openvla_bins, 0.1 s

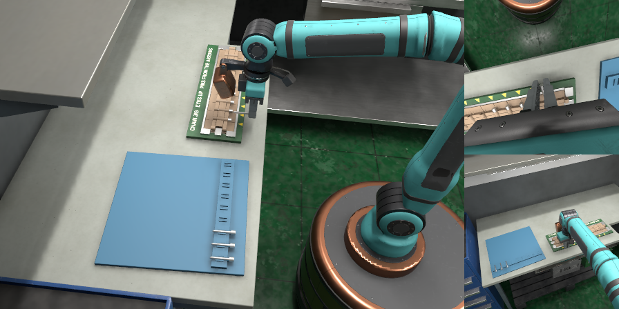R 56 -118 1262, -5 69 73, -9 72 -69, 9. Camera 896, 5 -68 -73

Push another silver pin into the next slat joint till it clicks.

130 114 141 128 128 128 0
